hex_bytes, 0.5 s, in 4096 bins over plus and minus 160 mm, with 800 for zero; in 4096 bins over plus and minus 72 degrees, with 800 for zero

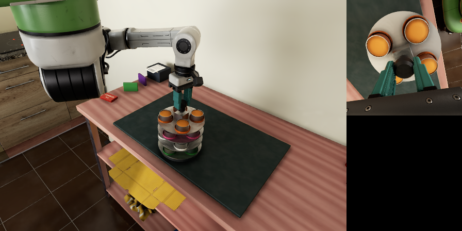R 43 447 682, -1 100 0, -79 -1 -61, 35. Base. Camera 684, 1 59 80, 100 -2 0

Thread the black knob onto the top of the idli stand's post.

804801848800800800BC9800800800
